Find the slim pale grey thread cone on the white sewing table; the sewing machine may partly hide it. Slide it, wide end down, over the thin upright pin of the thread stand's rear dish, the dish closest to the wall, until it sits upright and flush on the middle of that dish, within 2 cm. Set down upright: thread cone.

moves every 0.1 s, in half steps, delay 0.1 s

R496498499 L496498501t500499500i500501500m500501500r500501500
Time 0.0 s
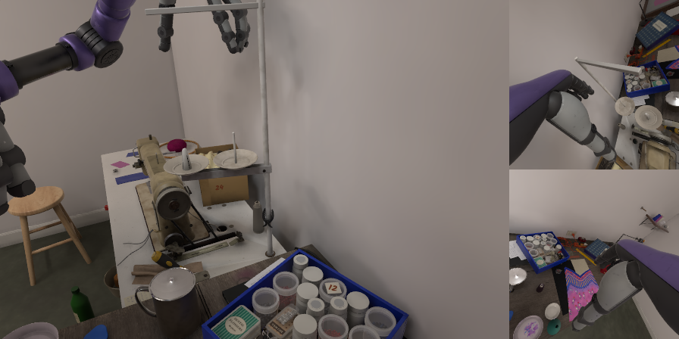C527 R412536339500600500593500462168t526482716i537682718m507683719r478684713l451681680e327492247 L464526489500600500407500538168t526519716i537317718m507317719r478316713l451319680e367531568

L500508502498496500500t500491501i500509501m500509500r500509500l500506504
L503524505496492499500t500487501i500514501m500512500r500512500l500509505
L505546507492486499500t500484501i500514500m500512500r500512500
L508564512488478498500t500487500i500512500m500512500r500512500l500504502
L510580512484472497500t500487500i500512500m500512500r500512500l501509504
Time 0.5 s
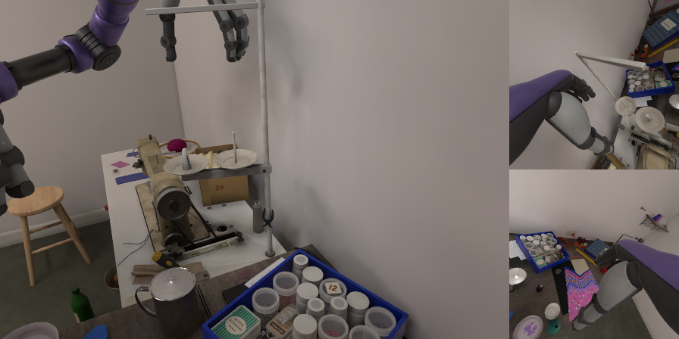C527 R412536338500600500593500462168t526482716i537682718m507683719r478684713l451681680e326492247 L466536490501600496404502527140t527500718i537336719m507332719r478332713l451329685e362536572

L512590512482470497500t499487500i500513500m500512500r500512500l501511504
L514596513483470495500t499487500i500512500m500512500r500512500l500511504
L514596513483468495500t500488500i500512500m500512500r500512500l500512502
L514596511482468497500t500490500i500512500m500512500r500512500l499510500
L517596509482468497500t500491500i500512500m500512500r500512500l499508499
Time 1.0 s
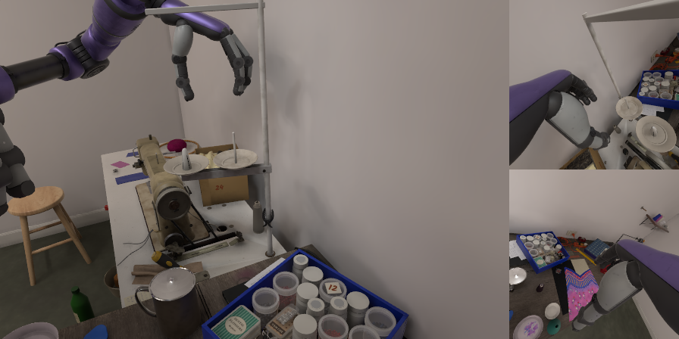C527 R412536339500600500593500462168t526482716i537682718m507683719r478684713l451681680e326492247 L470559492506598483400506500104t526482718i537354719m507350719r478350713l453349692e349543579

L519596509483468495500t500491500i500512500m500512500r500512500l499510499
L519598509485468495500t500491500i500505500m500512500r500512500l500512500
L517596509485468495500t500491500i500505500m500505500r500505500l500505500
R498498502 L519596507483468495500t500498500i500504500m500505500r500505500l500504500
Re508516499 L521596508484468497500t500498500m500503500e522510491
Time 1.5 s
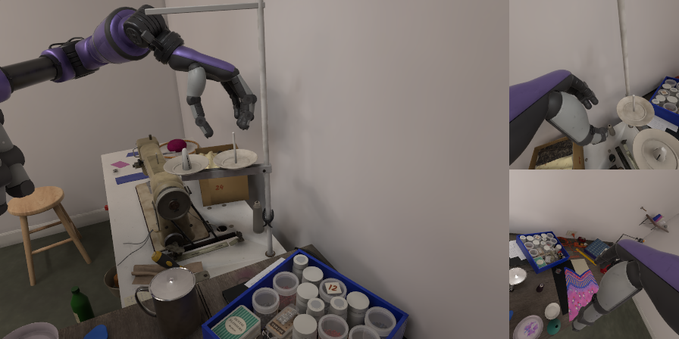C527 R412536339500600500593500462168t526482716i537682718m507683719r478684713l451681680e326492247 L477585493516594471405507469075t526469718i537367719m507366719r478366713l452363691e339545584

L521596508484468497500i500501500m500501500
L523594508485466495500t501490499i500504500m500502500
L521596508484466497500t500498500i500501500m500501500
R496498501 L521592506487470496500t500493499i500504499m500504499
L521586506490474496500t500503500i500498500m499500500
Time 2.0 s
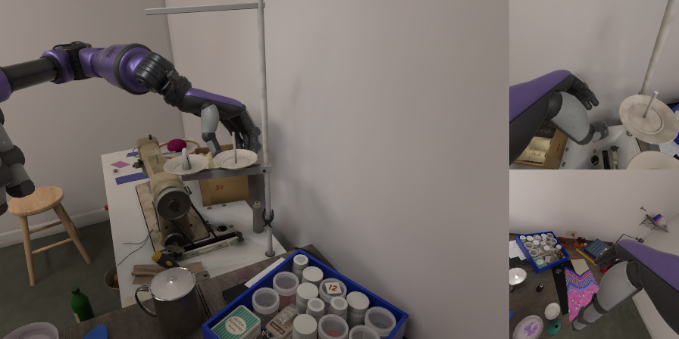C527 R412536339500600500593500462168t526482716i537682718m507683719r478684713l451681680e327492247 L484611494529588463419502441066t527464717i536372719m507370719r478368713l452365691e339547584

L519576505494484499500
L518562503498492500500t500504501m500499501
L513546504
L510532504
L506518503
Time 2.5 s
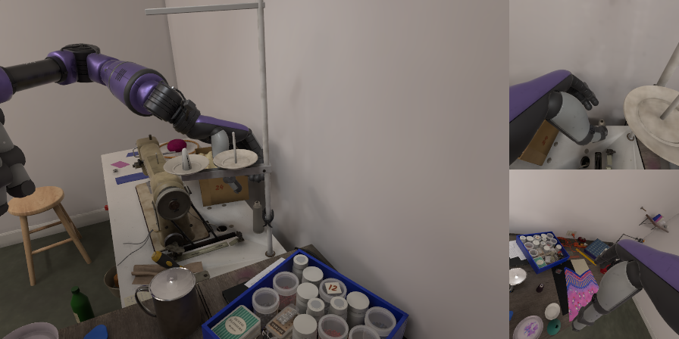C527 R412536339500600500593500462168t526482716i537682718m507683719r478684713l451681680e326492247 L490628495533586462425500434070t526466718i537371719m507370720r478368713l452365691e345548581

L500506502
hold
hold
hold
hold
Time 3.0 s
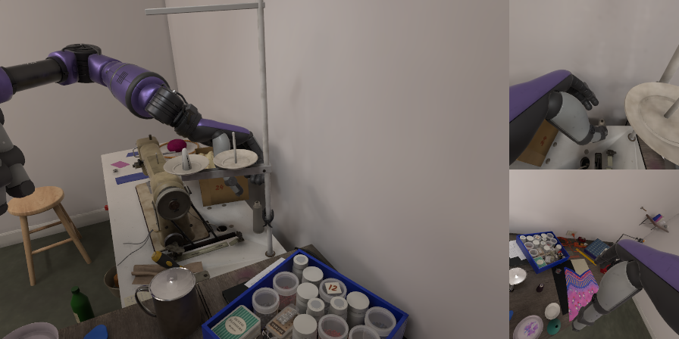C527 R412536339500600500593500462168t526482716i537682718m507683719r478684713l451681680e327492247 L490630495534587463426500433070t526466718i537371719m507370720r478368713l452365691e346548581

hold
L498496502
hold
hold
L498500500t500498500i500501500m500502500r500501500l500502500
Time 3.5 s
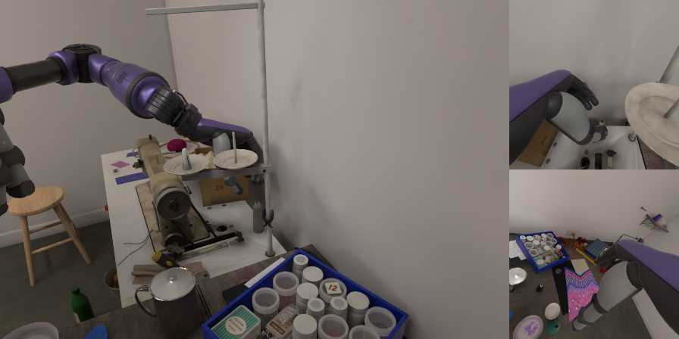C527 R412536339500600500593500462168t526482716i537682718m507683719r478684713l451681680e327492247 L490630495534587463426500433070t526466718i537371719m507370720r478368713l452365691e346548581

L503510496t500494500i500505500m500506500r500505500l500506500
L507522495
L509532493t500495500i500505500m500506500r500505500l500506500
L510538491t500496500i500505500m500506500r500505500l500505500
L509542493t500496500i500505500m500506500r500505500l500505500
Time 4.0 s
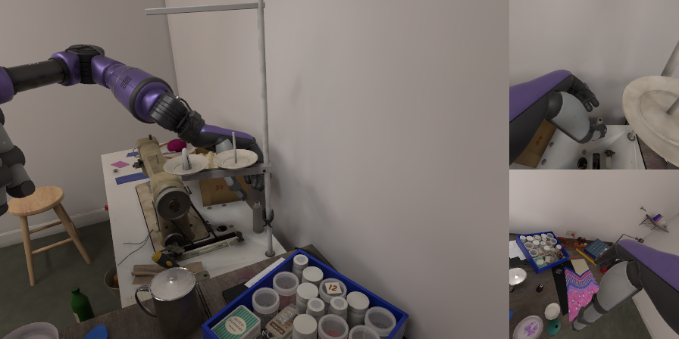C527 R412536339500600500593500462168t526482716i537682718m507683719r478684713l451681680e326492247 L492635494533587463425500433057t527460718i536376719m507377720r478374713l452372691e349549580

L507542495t500496500i500505500m500506500r500505500l500505500
L503540494t500495500i500505500m500506500r500505500l500505500
L501536496t500495500i500505500m500506500r500505500l500505500
L500530498t500495500i500505500m500506500r500505500l500505500
L498526500t499495500i500505500m500506500r500505500l500505500
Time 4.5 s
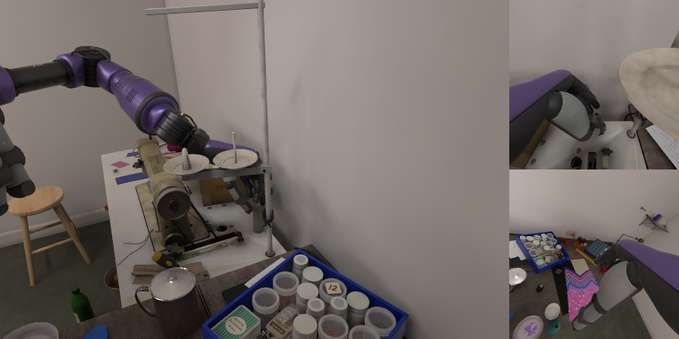C527 R412536339500600500593500462168t526482716i537682718m507683719r478684713l451681680e326492247 L494648492533587463425500433039t527452718i536385719m507388720r478383713l452381691e354551577

L498518500t499495500i500505500m500506500r500505500l500505500
L498512502t500495500i500505500m500506500r500505500l500505500
Lt500495500i500505500m500506500r500505500l500505500
L498500502t500495500i500505500m500506500r500505500l500505500
Lt500495500i500505500m500506500r500505500l500505500
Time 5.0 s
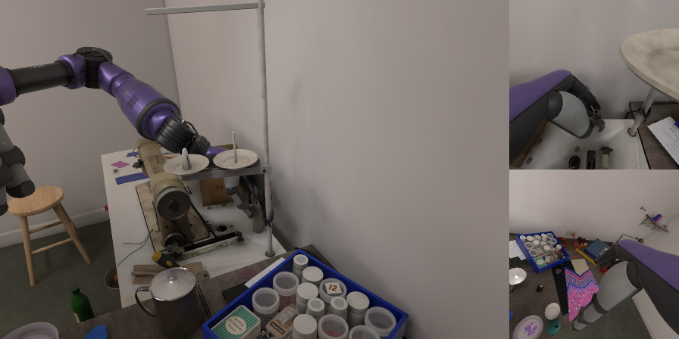C527 R412536339500600500593500462168t526482716i537682718m507683719r478684713l451681680e326492247 L494651492534587463426500433024t527445718i536394719m507397720r479392713l451389691e355552576

Lt500500499i500505500m500501499r500505500l500505500
Li500505500r500505500l500505500
Li500505500r500505500l500505500
Lt500495499i500501499m500503499r500507500l501506500
Lt500490498i500501499m500504499
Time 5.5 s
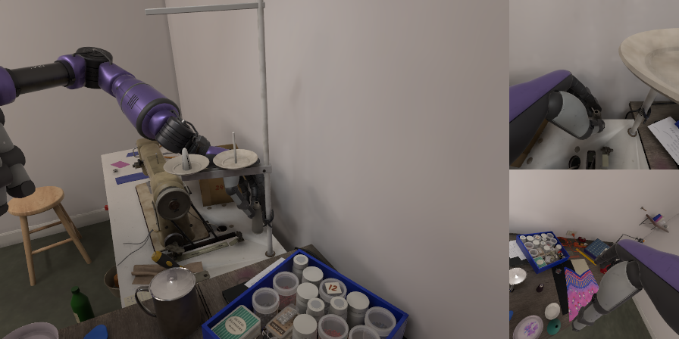C527 R412536339500600500593500462168t526482716i537682718m507683719r478684713l451681680e327492247 L494651492534587463426500433022t526446718i536399720m507398719r478400713l452398691e355552576

L498496500m500503499
L498484502i500503499m500503499
L498466502i500504499m500504499
L495446505t500491498i500505498
L491432507m500505498
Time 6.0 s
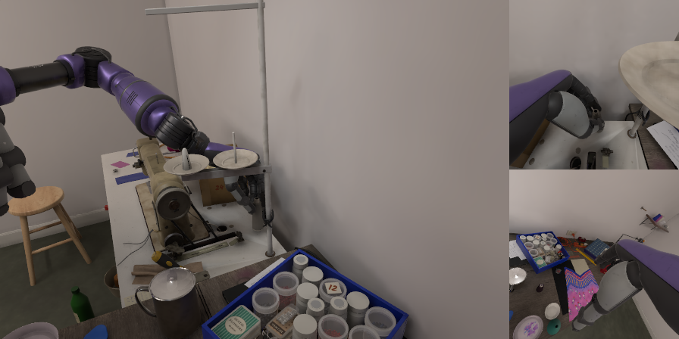C527 R412536339500600500593500462168t526482716i537682718m507683719r478684713l451681680e327492247 L494646492534586463426500433020t526444717i537398719m507398720r479403713l452400691e354551577

L486416510503502496500t501490498
L484400511504502490500t501489498i500505499
L478394509504500490500m501505498
L477394506504500490500
Re507514497 L477396502504502488500i499506498e493502503
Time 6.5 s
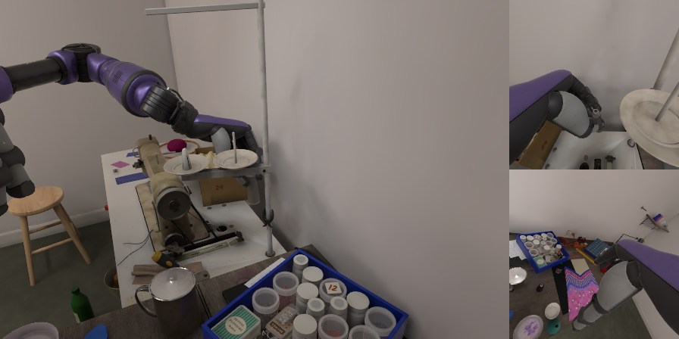C527 R412536339500600500593500462168t526481716i537682718m507683719r478684713l451681680e327492247 L491621494540585466426507433019t527443718i537398720m507398720r479403713l452400691e346548581

L477398502504502488500
L474386498502502488500
L470384495502502488500
L473396489504502490500
L476400486504502490500
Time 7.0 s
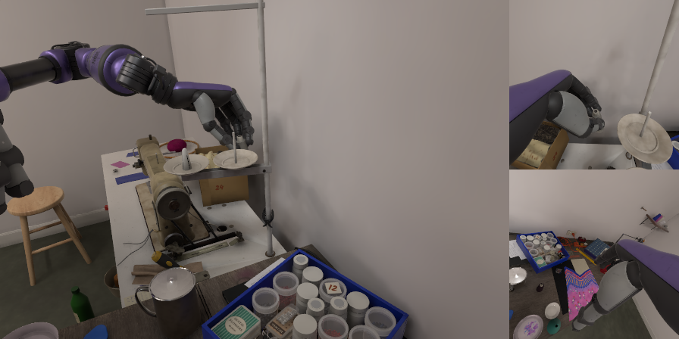C527 R412536339500600500593500462168t526481716i537682718m507683719r478684713l451681680e327492247 L485593494549582469428518433019t527443718i537398719m507398720r479403713l452400691e337547584

L475402478504502490500
L474400471504502488500
L474400463504502488500
L475406455502502490500
L477416441502502490500
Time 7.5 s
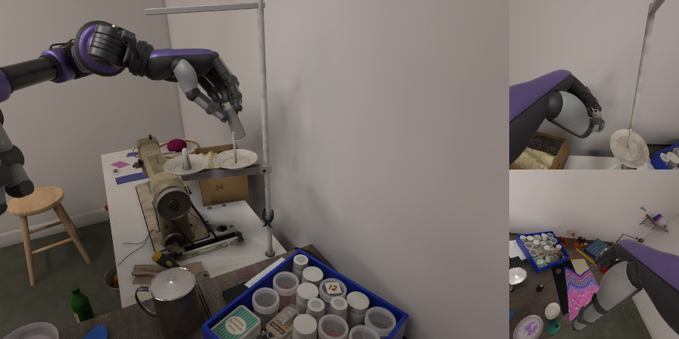C527 R412536339500600500593500462168t526481716i537682718m507683719r478684713l451681680e326492247 L478564486557577472430528434019t527443718i537398719m507398720r479403713l452400691e341546583

L479426430504502488500
L484444424504502490500
L491466423
Re508516499 L495484432500502498500e589482450
L497494443
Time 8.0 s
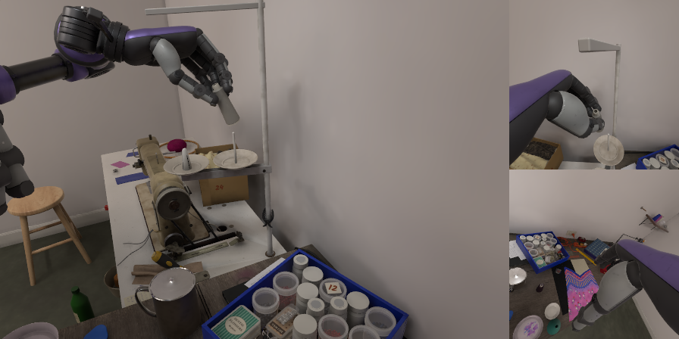C527 R412536339500600500593500462168t526481716i537682718m507683719r478684713l451681680e326492247 L475552469562574474432534435019t527443718i537398719m507398720r479403713l452400691e356543576

L497496455
L497500467
L499502484
Lm500506497
hold
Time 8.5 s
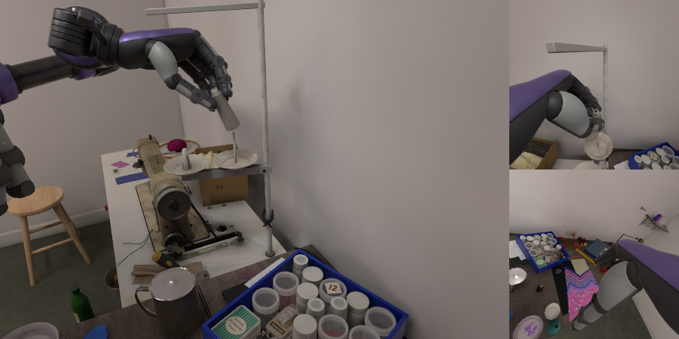C527 R412536339500600500593500462168t526481716i537682718m507683719r478684713l451681680e326492247 L475552460562574474432535436019t527443718i537398719m507398720r479403713l452400691e366541570

L495496503
hold
hold
hold
L496498501
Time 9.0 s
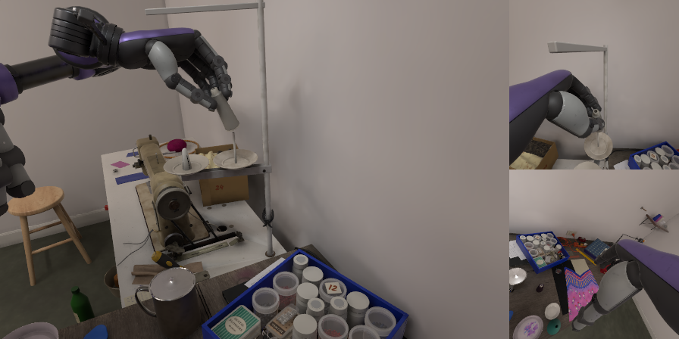C527 R412536339500600500593500462168t526481716i537682718m507683719r478684713l451681680e326492247 L475552460562574474431535436019t527443718i537398719m507398720r479403713l452400691e365541570

hold
hold
hold
L497504504
L499512508
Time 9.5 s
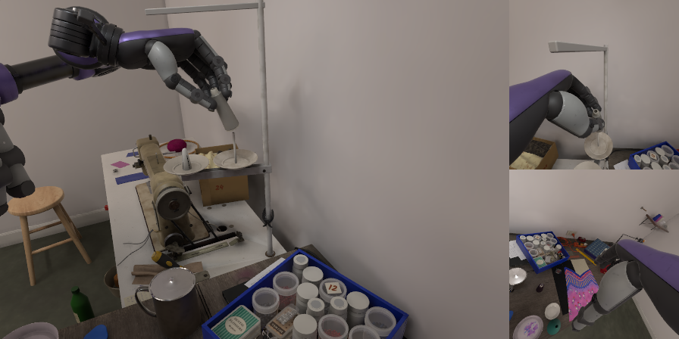C527 R412536339500600500593500462168t526481716i537682718m507683719r478684713l451681680e326492247 L475553461562574474431534436019t527443718i537398719m507398720r479403713l452400691e365541570

L505522509497500506500
L511528508496502512500
L519534507495502517500
L523538508494502521500
L521540508496502524500
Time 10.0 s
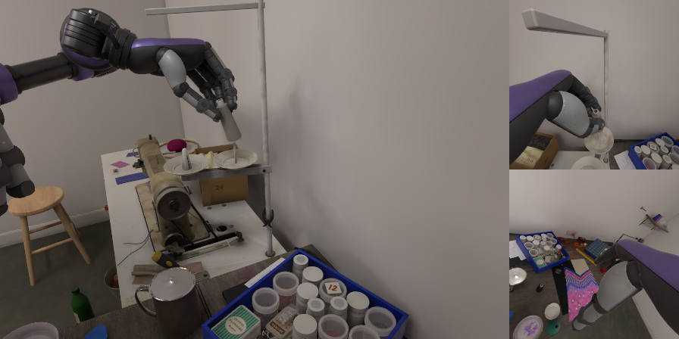C527 R412536339500600500593500462168t526481716i537682718m507683719r478684713l451681680e326492247 L478561462554579470428525436019t527443718i537398719m507398720r479403713l452400691e364542571

L519538507496502522500
L515534505497500518500
L512530504497500516500
L508524503498500512500
L504520503498500510500
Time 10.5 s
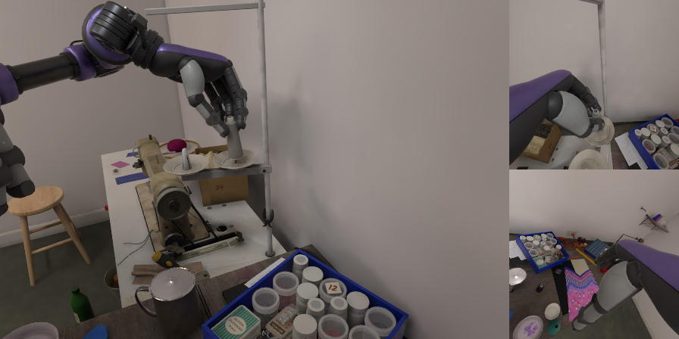C527 R412536339500600500593500462168t526481716i537682718m507683719r478684713l451681680e326492247 L482572463536587466423508437019t527443718i537398719m507398720r479403713l452400691e366542569

L502516502499500506500t499490497i500505498m501506497
L502510502499500504500
L498504502
hold
hold
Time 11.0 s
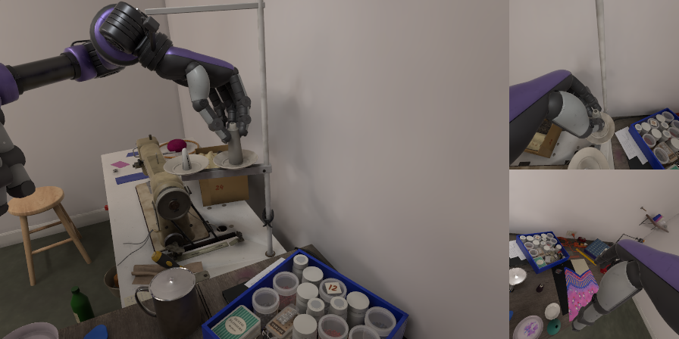C527 R412536339500600500593500462168t526481716i537682718m507683719r478684713l451681680e326492247 L483575463531588465423503437019t527443718i537398719m507398719r479403713l452400691e367542569

L498500500
hold
hold
L498498502t500495499i500502500m500503499
L498496502t500501500i500501500m500501500
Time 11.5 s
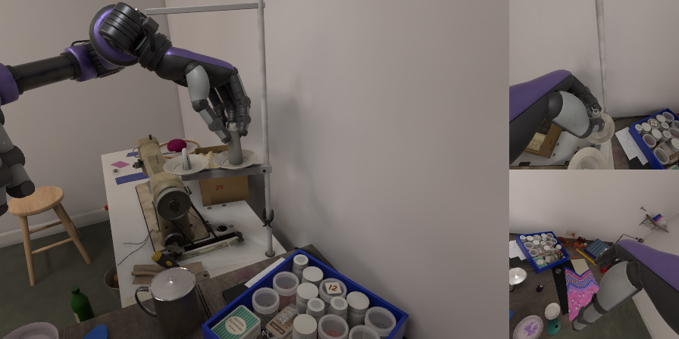C527 R412536339500600500593500462168t526481716i537682718m507683719r478684713l451681680e326492247 L483575463532588466423503437019t527443718i537398719m507398719r479403713l452400691e367542569

L498494502t500502500i500499500m500499500r500498500l500498500
L496496501t500503500i500497500m500497500r500497500l500497500
L491502507t500503500i500496500m500496500r500495500l500495500
L483510515t500507500i500491500m500490500r500488500l500488500
L473516528i500489500m500489500r500487500l501487500
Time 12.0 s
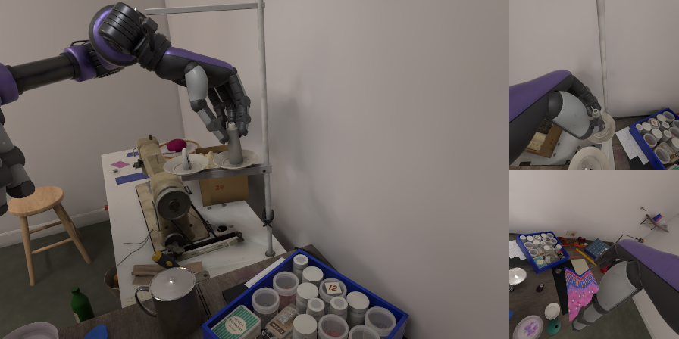C527 R412536339500600500593500462168t526481716i537682718m507683719r478684713l451681680e326492247 L482576464532588466423503437027t527448718i537394719m507394720r479399713l452396691e367542569

L463520538r500486500l500487500
L452522547t500501500l499492500
L442520553
L436512556
L434506556l500499500
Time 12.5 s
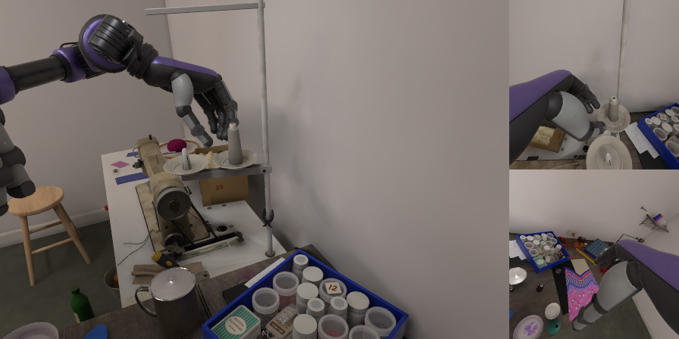C527 R412536339500600500593500462168t526481716i537682718m507683719r478684713l451681680e327492247 L468582477533588466423504437042t526453718i537384719m507384720r478383713l452380691e347545580

L438500553
L445496548e465510514
L458494535
L469494525
L484494513
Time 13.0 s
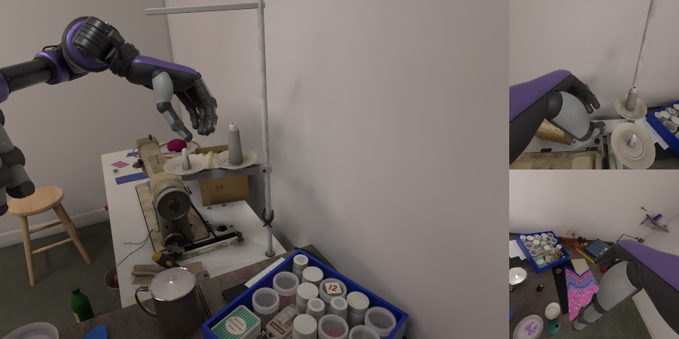C527 R412536339500600500593500462168t526481716i537682718m507683719r478684713l451681680e327493247 L456582487533588465423504437042t526453718i537384719m507384720r478383713l452379691e331548586

hold
hold
hold
hold
hold
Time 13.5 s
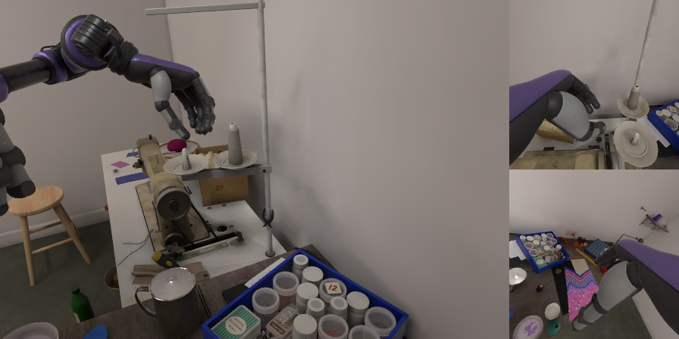C527 R412536339500600500593500462168t526481716i537682718m507683719r478684713l451681680e326492247 L455582488532588466423503437042t526453718i537384719m507384720r478383713l452379691e329548587

hold
hold
hold
hold
hold
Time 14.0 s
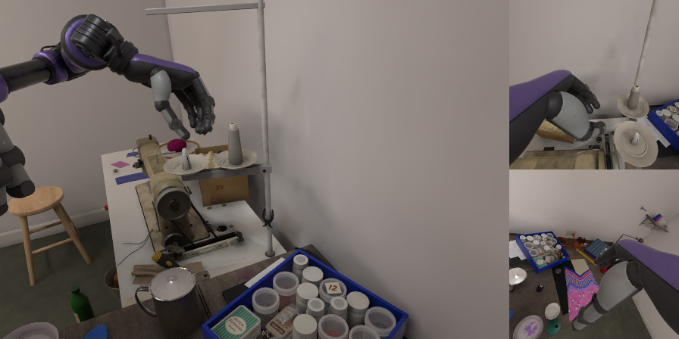C527 R412536339500600500593500462168t526481716i537682718m507683719r478684713l451681680e326492247 L455581488532588466423503437042t526453718i537384719m507384720r478383713l452379691e329548587

hold
hold
hold
hold
hold
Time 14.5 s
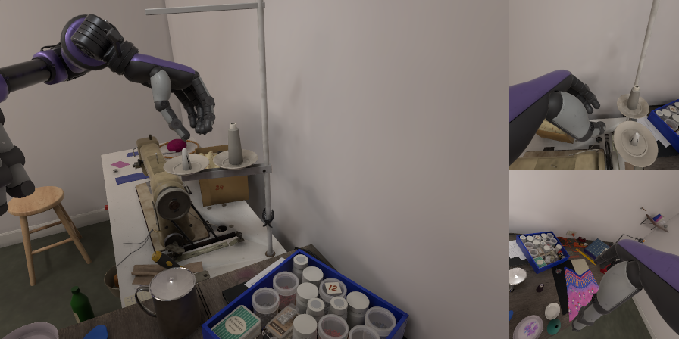C527 R412536339500600500593500462168t526481716i537682718m507683719r478684713l451681680e326492247 L455581488532588466423503437042t526453718i537384719m507384720r478383713l452379691e329548587

hold
hold
hold
hold
hold
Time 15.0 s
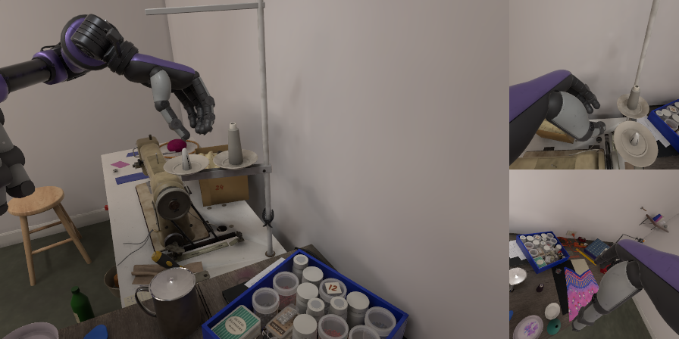C527 R412536339500600500593500462168t526481716i537682718m507683719r478684713l451681680e326492247 L455581488532588466423503437042t526453718i537384719m507384720r478383713l452379691e329548587

done
